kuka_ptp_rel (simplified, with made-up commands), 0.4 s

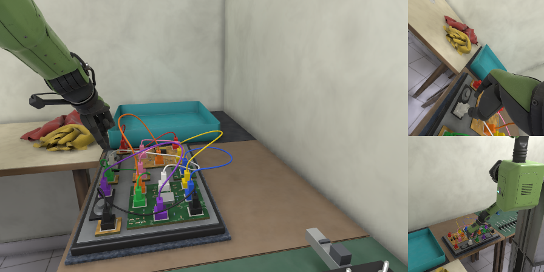R joints -48 30 111 -21 8, 219 -303 115, 11 -23 -97, 95 30 4, 15, tips 15 25 124, 15 68 125, 7 43 74, -10 40 66. Torso joints 920. Base. Camera -432 -649 359, 94 11 -32, 11 -99 -1

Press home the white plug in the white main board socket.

PTP_REL {A1 -9.19, A2 13.34, A3 -5.10, A4 31.33, A5 6.94}
GRIP(15.6)
